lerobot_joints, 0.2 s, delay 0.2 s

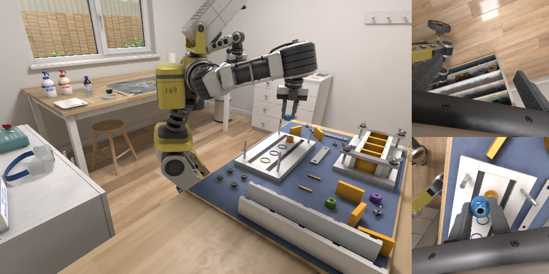R joints 117 45 -112 113 -74 81 -3, 398 -174 129, 0 0 -100, 92 -40 0, 26. L joints 114 81 -90 119 105 -109 -44, 330 350 200, 0 0 -100, 100 9 0, 110. Torso joints 371. Base. Camera -98 -997 452, 17 89 -42, 98 -18 1
{"right_j1.pos": 116.8, "right_j2.pos": 45.2, "right_j3.pos": -111.9, "right_j4.pos": 113.4, "right_j5.pos": -73.8, "right_j6.pos": 80.7, "right_j7.pos": -3.4, "right_grip.pos": 24, "left_j1.pos": 114.3, "left_j2.pos": 80.7, "left_j3.pos": -90.4, "left_j4.pos": 118.9, "left_j5.pos": 105.5, "left_j6.pos": -108.6, "left_j7.pos": -44.0, "left_grip.pos": 100, "t1.pos": 370.8, "forward.pos": 0.0, "left.pos": 0.0, "turn_left.pos": 0.0}

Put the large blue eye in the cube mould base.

{"right_j1.pos": 115.0, "right_j2.pos": 61.1, "right_j3.pos": -118.1, "right_j4.pos": 124.7, "right_j5.pos": -83.5, "right_j6.pos": 78.7, "right_j7.pos": -6.6, "right_grip.pos": 0, "left_j1.pos": 114.3, "left_j2.pos": 80.7, "left_j3.pos": -90.4, "left_j4.pos": 118.9, "left_j5.pos": 105.4, "left_j6.pos": -108.6, "left_j7.pos": -44.0, "left_grip.pos": 100, "t1.pos": 371.0, "forward.pos": 0.0, "left.pos": 0.0, "turn_left.pos": 0.0}
